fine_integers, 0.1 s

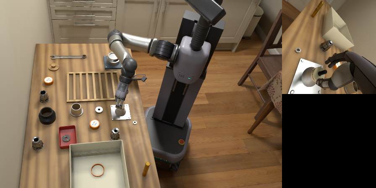R 426 -270 85, 1 0 -100, 100 -5 1, 41, tips 12 12 105, 20 65 106, 5 65 105, -8 35 51. Base. Camera 1262 -54 1164, -65 -10 -75, -30 94 13
42569,-26973,8487,22701,21664,113,4103,1249,1161,10451,2024,6542,10559,523,6506,10522,-818,3478,5080,0,0,0

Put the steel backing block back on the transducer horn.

43282,-29094,11532,23172,21167,122,4715,1258,931,10447,2020,6943,10554,520,6848,10510,-818,3378,5480,8,-1,2
